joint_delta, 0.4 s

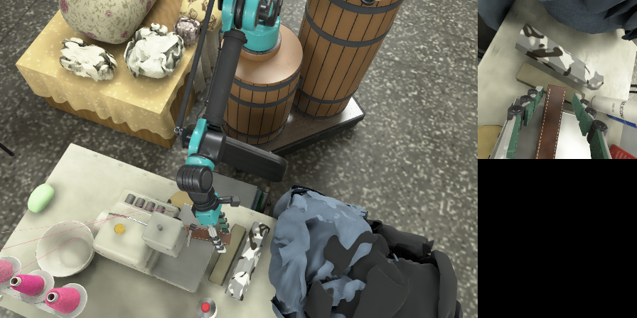R joints -50 49 114 25 71 78, 692 703 92, -10 50 -86, 55 75 38, 59. Camera 789 942 1223, -20 -37 -91, -91 41 3

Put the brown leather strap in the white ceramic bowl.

R501500500501503495442
